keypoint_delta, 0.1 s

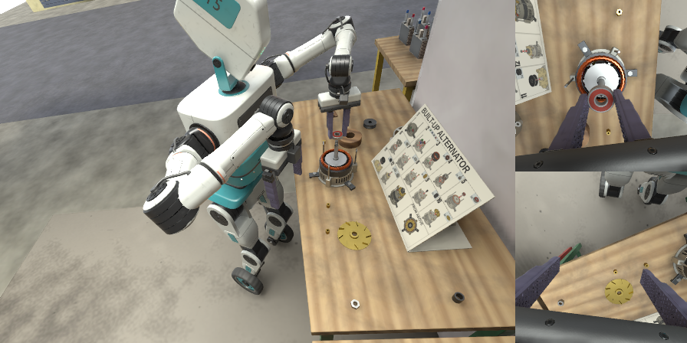R -15 610 525, 0 100 0, 53 0 85, 128. L 184 669 805, 0 100 0, -100 0 -9, 40. Base. Camera 887, -12 71 70, 99 16 0

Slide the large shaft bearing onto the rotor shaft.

R500500500 L499517501540500503461500496 B500500500
